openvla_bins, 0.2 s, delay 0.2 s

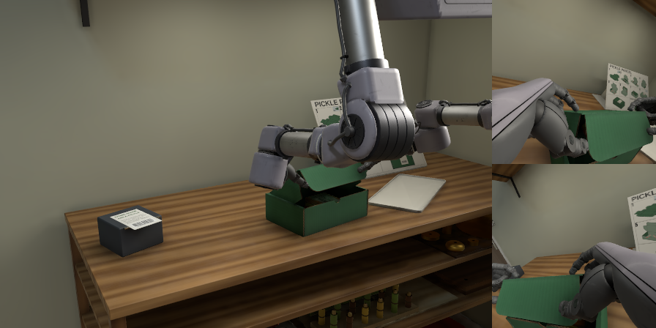R 294 0 1358, -75 64 -18, -51 -38 77, 30, tips 16 15 124, 23 78 125, 5 44 74, -11 41 66, -27 37 60. L 126 35 1255, 66 37 66, 54 37 -75, 32, tips 13 -13 125, 23 -77 126, 5 -44 74, -11 -40 66, -27 -38 59. Base. Camera 525, -3 -96 -27

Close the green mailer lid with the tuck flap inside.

131 127 129 126 126 125 68 128 131 128 128 127 128 128 128 127 128 128 128 128 128 127 130 126 123 127 136 132 71 124 131 129 128 128 128 128 128 128 128 128 128 128 128 128 128 128 128
